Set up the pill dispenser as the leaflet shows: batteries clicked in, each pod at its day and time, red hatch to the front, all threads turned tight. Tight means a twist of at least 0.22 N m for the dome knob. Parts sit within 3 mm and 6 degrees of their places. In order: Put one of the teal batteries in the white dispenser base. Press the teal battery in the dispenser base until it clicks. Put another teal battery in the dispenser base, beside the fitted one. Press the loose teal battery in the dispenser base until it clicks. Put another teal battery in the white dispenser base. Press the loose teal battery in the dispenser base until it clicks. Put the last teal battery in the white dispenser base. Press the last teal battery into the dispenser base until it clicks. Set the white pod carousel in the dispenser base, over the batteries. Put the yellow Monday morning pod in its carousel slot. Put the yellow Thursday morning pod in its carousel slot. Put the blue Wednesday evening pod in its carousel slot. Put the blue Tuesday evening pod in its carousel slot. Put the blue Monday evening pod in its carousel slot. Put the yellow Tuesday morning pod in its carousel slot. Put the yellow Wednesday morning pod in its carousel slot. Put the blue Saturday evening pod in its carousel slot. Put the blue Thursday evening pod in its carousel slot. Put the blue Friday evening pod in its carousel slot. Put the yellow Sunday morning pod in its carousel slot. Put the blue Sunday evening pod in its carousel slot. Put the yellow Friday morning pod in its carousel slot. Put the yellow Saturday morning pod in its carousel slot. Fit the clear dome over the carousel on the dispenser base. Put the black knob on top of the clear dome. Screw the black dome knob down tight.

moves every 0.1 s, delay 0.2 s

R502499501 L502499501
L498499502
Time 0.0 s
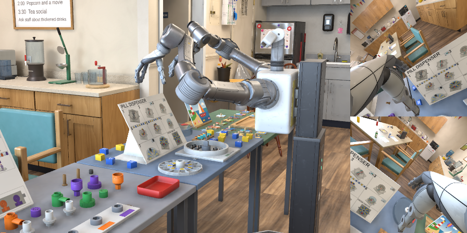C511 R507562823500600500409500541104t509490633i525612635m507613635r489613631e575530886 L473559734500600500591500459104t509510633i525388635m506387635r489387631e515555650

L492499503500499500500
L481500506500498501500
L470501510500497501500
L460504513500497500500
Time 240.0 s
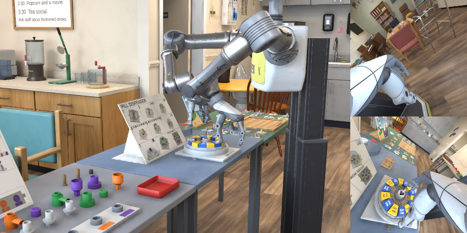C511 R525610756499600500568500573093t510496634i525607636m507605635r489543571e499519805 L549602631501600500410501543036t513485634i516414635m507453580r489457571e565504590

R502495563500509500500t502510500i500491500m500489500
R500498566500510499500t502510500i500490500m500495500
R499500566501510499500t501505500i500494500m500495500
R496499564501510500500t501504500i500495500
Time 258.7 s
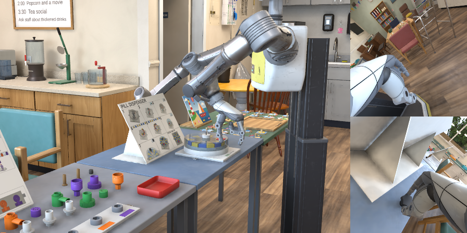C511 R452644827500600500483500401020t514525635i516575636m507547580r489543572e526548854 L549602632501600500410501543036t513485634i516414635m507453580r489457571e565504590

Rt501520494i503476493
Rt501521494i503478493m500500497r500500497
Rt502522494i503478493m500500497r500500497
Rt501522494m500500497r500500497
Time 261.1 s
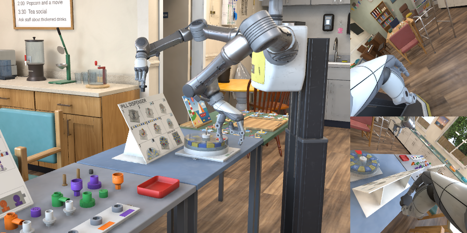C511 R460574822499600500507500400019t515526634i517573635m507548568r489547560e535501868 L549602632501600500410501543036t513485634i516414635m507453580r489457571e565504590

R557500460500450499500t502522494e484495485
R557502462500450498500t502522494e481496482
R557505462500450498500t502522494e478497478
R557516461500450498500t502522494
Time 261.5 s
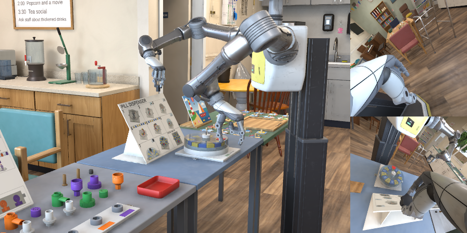C511 R483573806498600500570501429019t515526634i517573635m507548568r489547560e531498864 L549602632501600500410501543036t513485634i516414635m507453580r489457571e565504590

R558527461500450498500t502522494
R557538461500450498500t502522494
R557546462500450498500t502522494
R557550462500450499500t502522494e458529436
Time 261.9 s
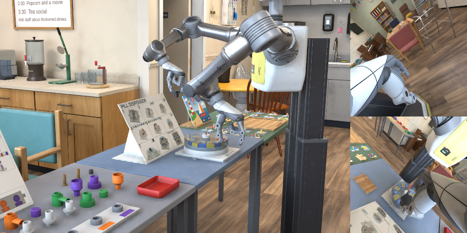C511 R507582789499600500600501494019t515526634i517573635m507548568r489547560e519502852 L549602632501600500410501543036t513485634i516414635m507453580r489457571e565504590

R556551463500452499500t502522494e461534427
R548547468500459499500t502522494e470535429 Le499501500
R538541476499469499500t503522494
R522530487499482500500t503522494
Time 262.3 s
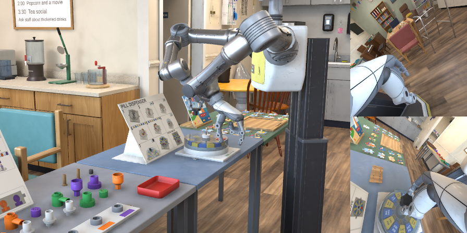C511 R527601775500600501584500555019t515526634i517573635m507548568r489547560e506511831 L549602632501600500410501543036t513485634i516414635m507453580r489457571e565504590

R509520497499493500500t503522494
R502510502t503522494
Rt503522494
Rt503522494
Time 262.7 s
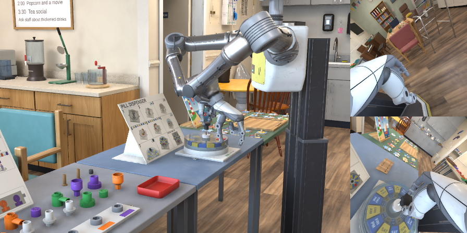C511 R538616768500600500563500578019t515526634i517573635m507548568r489547560e501524813 L549602632501600500410501543036t513485634i516414635m507453580r489457571e565504590

Rt503522494
R501499500t503522494
Rt503522494
Rt503522494
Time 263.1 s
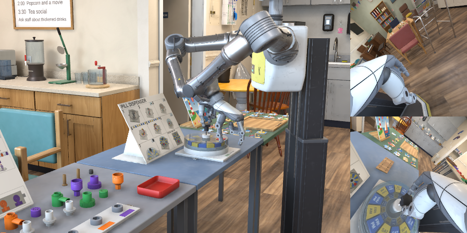C511 R537616768500600500563500577019t515526634i517573635m507548568r489547560e501524813 L549602632501600500410500543036t513485634i516414635m507453580r489457571e565504590

Rt503522494
Rt503522494
Rt503522494
Rt503522494
R501499502
R501500502
R501501502
R501502502
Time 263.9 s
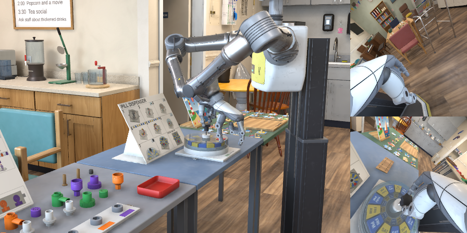C511 R537616768500600500563500577019t515526634i517573635m507548568r489547560e501523813 L549602632501600500410501543036t513485634i516414635m507453580r489457571e565504590

R501503502
R501505501
R501505501
R501505501
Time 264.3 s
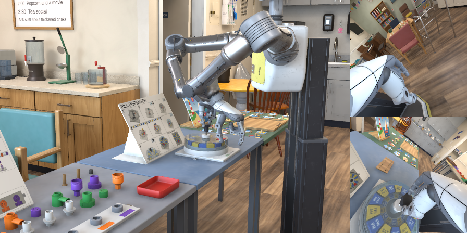C511 R537617768500600500563500577019t515526634i517573635m507548568r489547560e501524814 L549602632501600500410501543036t513485634i516414635m507453580r489457571e565504590

R501505501
R501504501
R501502501
hold
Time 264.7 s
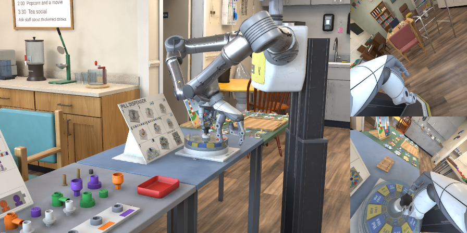C511 R537619768500600500563500577019t515526634i517573635m507548568r489547560e501526813 L549602632501600500410501543036t513485634i516414635m507453580r489457571e565504590

hold
R501500501500514501500t504526492i504474491
R502500501500529501500t504527492i504473491
R501500501500541500500t504527492
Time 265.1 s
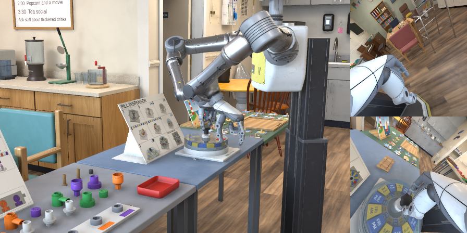C511 R537620768500600500565500576019t515526634i517573635m507548568r489547560e501526813 L549602632501600500410500543036t513485634i516414635m507453580r489457571e565504590

R501500502500549500500t504527492
R501501502499553500500t504528491e521503553
R501501502499554500500t504528491
R501500502499554500500
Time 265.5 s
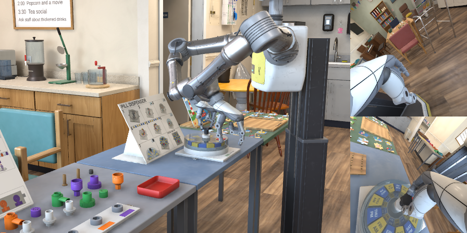C511 R538620768500600501597500523019t515526634i519573635m507548568r489547560e506529828 L549602632501600500410500543036t513485634i516414635m507453580r489457571e565504590

R501500502499553500500
R501501502499553501500
R501501502499553501500
R501500502499550500500
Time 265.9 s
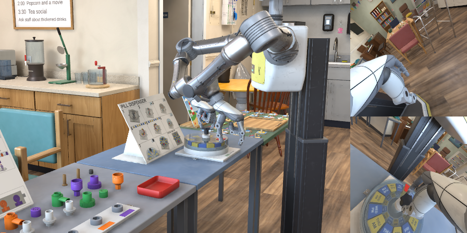C511 R538620768500600501580501440018t515526634i519573635m507548568r489547560e520529854 L549602632501600500410500543036t513485634i516414635m507453580r489457571e565504590

R501501502500546500500e513481517
R501501502500540500500
R503500501499533500500e502487502
R503500501499526500500e515510514
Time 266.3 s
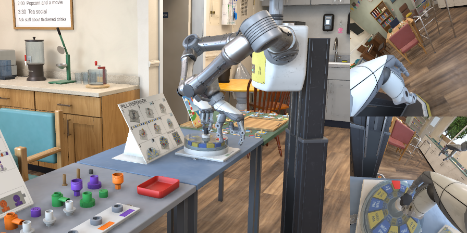C511 R537620768501600501525501403018t515527634i519573636m507548568r489547560e526521861 L549602632501600500410500543036t513485634i516414635m507453580r489457571e565504590

R502500501500516500500
R502500502
Rt507527492i502472490
Rt507526492
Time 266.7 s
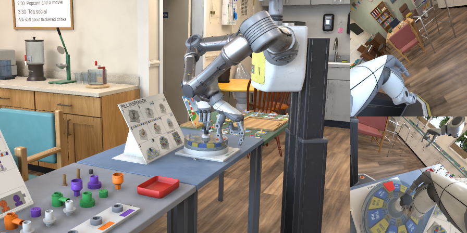C511 R538620768501600500500500400018t515527634i519573636m507548568r489547560e531525866 L549602632501600500410501543036t513485634i516414635m507453580r489457571e565504590

Rt505520495i501479493
Rt502507499i500493499
R502499501t500499500i500501500e502504501
Re504506503
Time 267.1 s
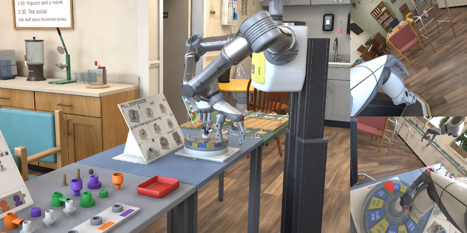C511 R538620768501600500500500400019t515526634i519574636m507548568r489547560e531524866 L549602632501600500410501543036t513485634i516414635m507453580r489457571e565504590

Ri501501500
Rt500499500e504506503
R501500501500498501500t500497500i501502500
R502500501500487501500t499494500i499506500m500499504r500498503e496501495
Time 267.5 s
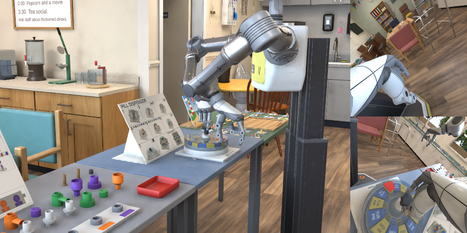C511 R538620768501600500500500400022t514525634i519576636m507548568r489547560e533527867 L549602632501600500410501543036t513485634i516414635m507453580r489457571e565504590

R501501501500475500500t499495500i498507499m500499507r500497507
R500501500500463500500i497505499m500498508r500497507e490511489
R500500499500455500500t500499500i498501499m500500507r500498507
R502499500499449499500i499499500m500500505
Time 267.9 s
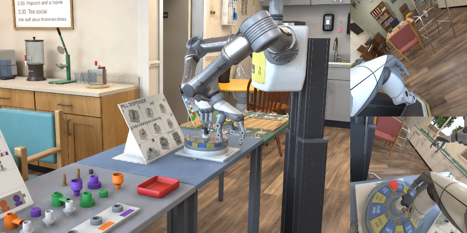C511 R538620769500600501525501403029t514519634i518582636m507547573r489544565e531526866 L549602632501600500410501543036t513485634i516414635m507453580r489457571e565504590

R501499500499446500500r500500503
R500500500500445500500m500500502
R500500500501445500500r500500501
R500499500501445500500e466500446
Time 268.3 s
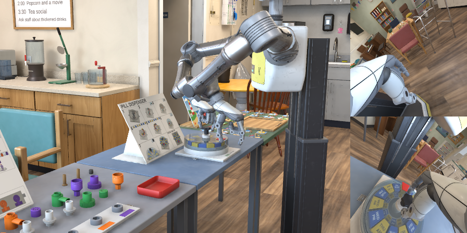C511 R538620769500600499584500446029t513519634i517582635m507547579r489543570e523533857 L549602632501600500410501543036t513485634i516414635m507453580r489457571e565504590

R501499500501445501500
R500499501501444501500
R500499501501444501500
R500500501501445502500e480491443
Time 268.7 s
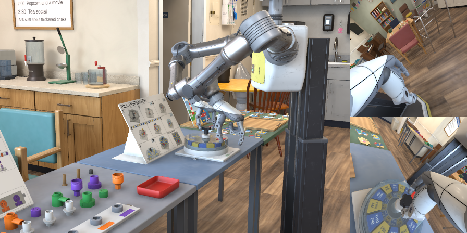C511 R538620768501600499594500534029t513519634i517582635m507547580r489543571e508533831 L549602632501600500410501543036t513485634i516414635m507453580r489457571e565504590

R500500501501445502500
R499499501501444502500
R500499500501444501500
R500500500501444501500
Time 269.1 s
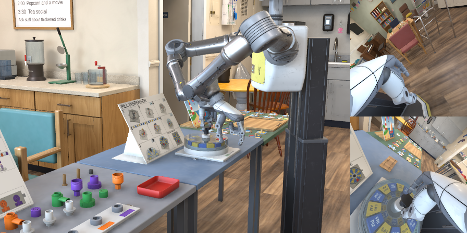C511 R538620768501600499540501592029t513519634i517582635m507547580r489543571e501529809 L549602631501600500410501543036t513485634i516414635m507453580r489457571e565504590

R500500501500444502500e496484453
R499499501500445502500
R500499500500445501500
R500499499500450501500
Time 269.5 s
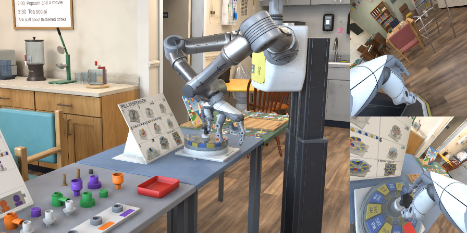C511 R537620769500600500461500592029t513519634i517582635m507547580r489543571e499523790 L549602632501600500410501543036t513485634i516414635m507453580r489457571e565504590

R501499499499458501500
R501499500499471501500
hold
hold
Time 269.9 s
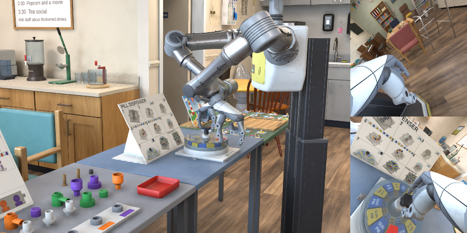C511 R537620768500600500415500553029t513519634i517582635m507547580r489543571e500519779 L549602632501600500410501543036t513485634i516414635m507453580r489457571e565504590

R501499501500500500500
Rt501503500i500497500
R501498500t501506500i500493500
Rt502509500i500490500
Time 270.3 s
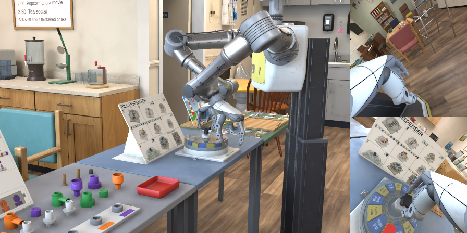C511 R537620768500600500414500550029t513519634i517582635m507547580r489543571e500518778 L549602632501600500410501543036t513485634i516414635m507453580r489457571e565504590

Rt502510500i500490500
R501500501t500504499i500495499
R501501501500502500500t501514497i502486496m500500497r500501497
R501501502500515500500t502524493i504476492r500500497
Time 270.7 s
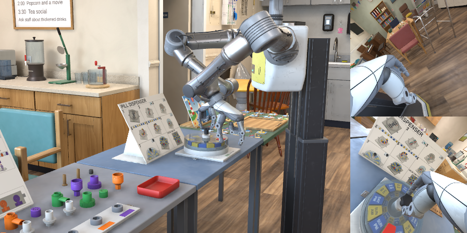C511 R537620768500600500414500551020t514525634i516575636m507547580r489543571e500518778 L549602632501600500410500543036t513485634i516414635m507453580r489457571e565504590

R501500502500529500500t502526492i504475491m500500496r500500497
R501500501500542500500t502528492i503473491m500500497r500500497e497510527
R500500501500551500500t502528492m500500497r500500497
R500500501500555500500t502527492m500500497r500500497
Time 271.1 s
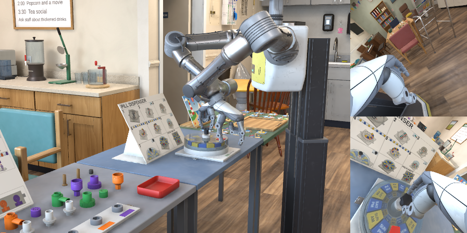C511 R537620768500600500439500579018t515526634i518573635m507547576r489544567e499522785 L549602632501600500410500543036t513485634i516414635m507453580r489457571e565504590

R501500502500555500500t502527492m500500497r500501497
R501500502499555500500t503527491m500500497r500501497
R501500502499556500500t503527491m500500497r500501497
R501500502500555500500t503527491m500500497e508509546
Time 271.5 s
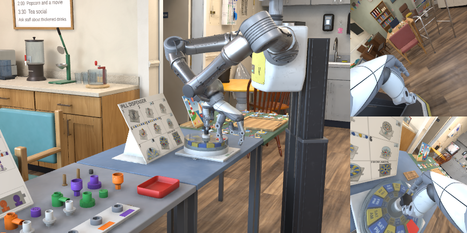C511 R537620768500600500515500599018t515526634i517574635m507547572r489544563e500528802 L549602632501600500410500543036t513485634i516414635m507453580r489457571e565504590

R502500502500555500500t503527492m500501497r500501498
R502500501499555500500t503527492
R501500502499555500500t503527492r500502499
R502500502499555500500t503527491m500501499
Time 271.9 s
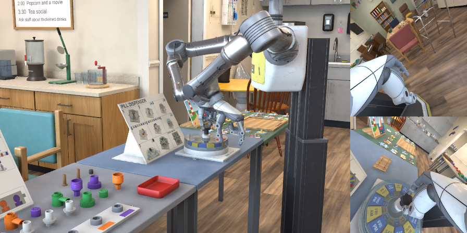C511 R537620768500600501582500557018t515526634i517574635m507548568r489545561e504532823 L549602632501600500410500543036t513485634i516414635m507453580r489457571e565504590

R502500501499556500500t503527491
R501500501499556500500t502528492
R501500501499555500500t502528492
R501500501499555501500t502527492e533495546
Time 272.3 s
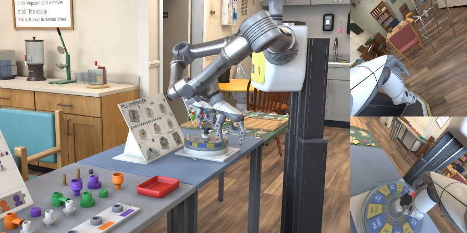C511 R538620768500600501598500479019t515526634i517573635m507549568r489547560e515534845 L549602632501600500410500543036t513485634i516414635m507453580r489457571e565504590

R501501501499555501500t502527491
R501500501499551500500t502527491
R501500501499547500500t502527491
R501501501499544501500t502527492
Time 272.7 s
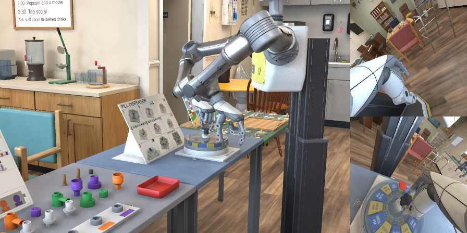C511 R538620768500600501554501416018t515527634i517574635m507549567r489547560e528531862 L549602632501600500410500543036t513485634i516414635m507453580r489457571e565504590

R502500501499539501500t502527492e515496514
R501500500499527501500t502527492
R501500501499513500500t502527491i504473490
Rt502527491
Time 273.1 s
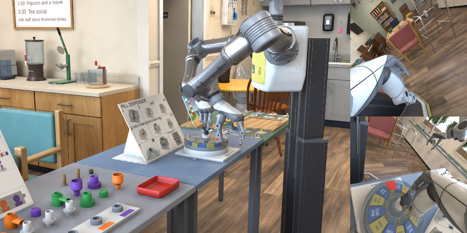C511 R538620768500600500502500400018t515527634i517574635m507549567r489547560e535529868 L549602632501600500410501543036t513485634i516414635m507453580r489457571e565504590

Rt502527491
Rt502525492i504474491
Rt500512497i501487497
R501499500t500499500i499500500e503505502
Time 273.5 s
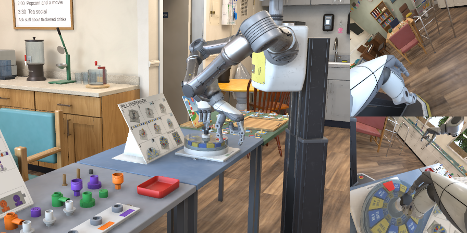C511 R538620768501600500499500400018t515527634i517574635m507549567r489547560e535530869 L549602632501600500410501543036t513485634i516414635m507453580r489457571e565504590

Ri499501500e504507502
R501498501e504505502
Rt500500499i500501500e504505501
R501500500t500499500
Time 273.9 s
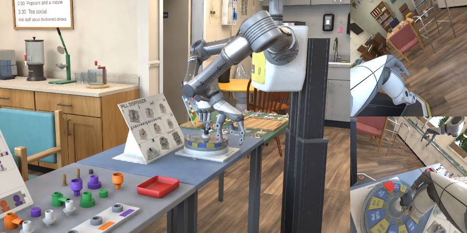C511 R538620768501600500499500400021t514525634i517576636m507549567r489547560e537531870 L549602632501600500410501543036t513485634i516414635m507453580r489457571e565504590

R502501500500490501500t499495500i500504500m500500501r500499501
R502501500500476501500t499494501i500506500m500499506r500498505
R500501500500464500500m500498508r500497507
R500500500500456500500t500498500m500498508r500497507
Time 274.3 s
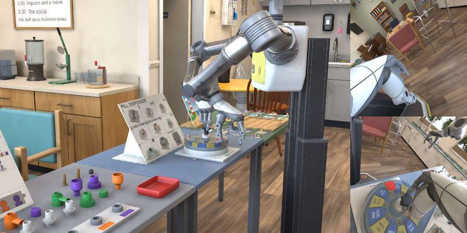C511 R538620768500600500515500401027t514521634i517580636m507548569r489546562e535531868 L549602632501600500410501543036t513485634i516414635m507453580r489457571e565504590

R501500500500450500500i499500500m500500506r500499506
R501499501500447500500m500500505
R501499500500445500500i500499500
R501499500501444500500r500500501
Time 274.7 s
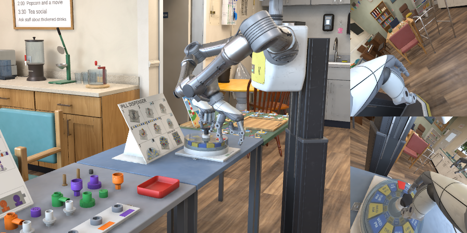C511 R538620768500600500569500428029t513519634i516583636m507547578r489543569e529534862 L549602632501600500410501543036t513485634i516414635m507453580r489457571e565504590

R500499500501445500500
R500499501501445500500
R500500501502445501500e470496443
R500500501502445501500
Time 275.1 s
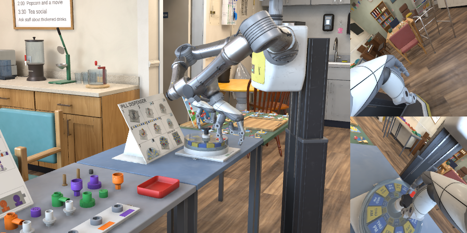C511 R538620768501600498600499500029t513519634i516582636m507547580r489543571e515537845 L549602632501600500410501543036t513485634i516414635m507453580r489457571e565504590

R500500501501445501500
R500499500501444501500e481486443
R500499501501444502500e483479442
R500500501501445502500
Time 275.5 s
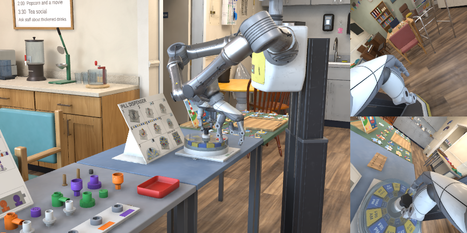C511 R538620768501600499561500579029t513519634i516582636m507547580r489543571e503533817 L549602632501600500410501543036t513485634i516414635m507453580r489457571e565504590

R500500501501445501500
R499499500500445501500
R500499500500445501500
R500500500500444501500e500483457
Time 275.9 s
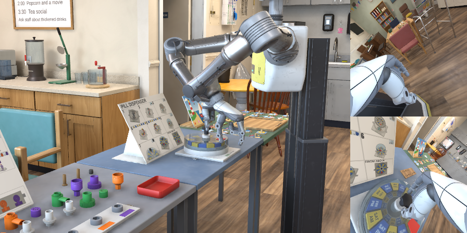C511 R537620768501600500494500600029t513519634i516582636m507547580r489543571e499528801 L549602631501600500410501543036t513485634i516414635m507453580r489457571e565504590

R501499500500448501500
R501499499499456501500
R501499500499468501500
R501499501499484501500
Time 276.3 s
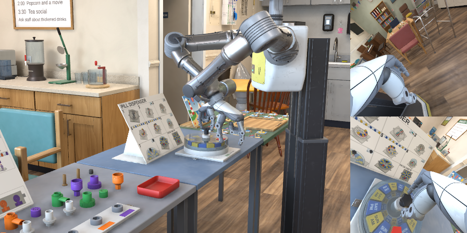C511 R537620768501600501426500567029t513519634i516582636m507547580r489543571e499521784 L549602632501600500410501543036t513485634i516414635m507453580r489457571e565504590

hold
hold
hold
Rt501502501i500496500
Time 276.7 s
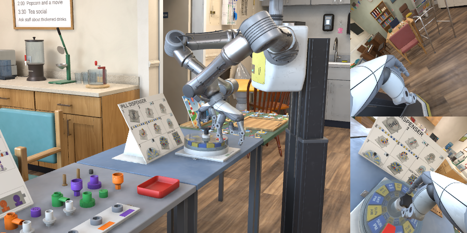C511 R537620768500600500414500550029t513519634i516582636m507547580r489543571e500519779 L549602632501600500410501543036t513485634i516414635m507453580r489457571e565504590

R502499500t501506501i500493500
Rt502509501i500490500
R501500501t502510500i500494500
Rt501505500i500499500
R501501501500502500500t501510497i501488497m500500499r500500499
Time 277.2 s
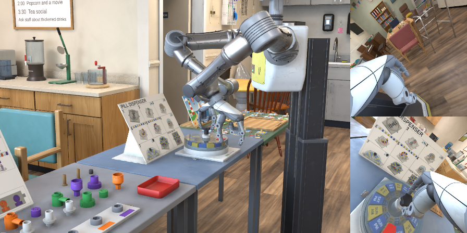C511 R537620768500600500414500551020t514525635i516576636m507547580r489543571e500519778 L549602632501600500410501543036t513485634i516414635m507453580r489457571e565504590

R501501501500515500500t502521494i503478493m500500497r500500497
R500500501500529500500t503529490i505469489m500500496
R500500501500542500500t502528491r500500497e498511527
R501500501500551500500t503529491i503471490m500500497r500500497
